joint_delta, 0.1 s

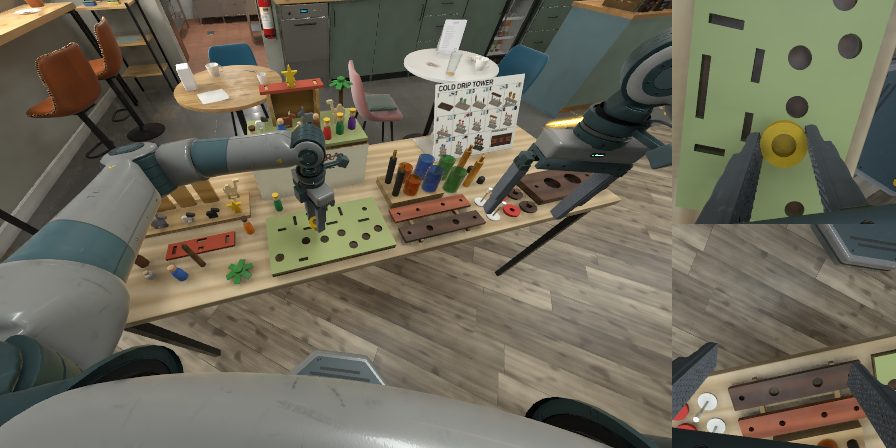R joints 91 65 -74 122 100 -104 59, 479 -353 280, 0 0 -100, 0 100 0, 128. L joints 75 32 -82 114 -102 96 32, 531 111 104, 0 1 -100, -75 -66 0, 42. Torso joints 662. Base. Camera 129 6 639, 60 7 -80, 11 -99 0

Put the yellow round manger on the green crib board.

R500500500500500500501500 L471471481486462481516490 B500500500
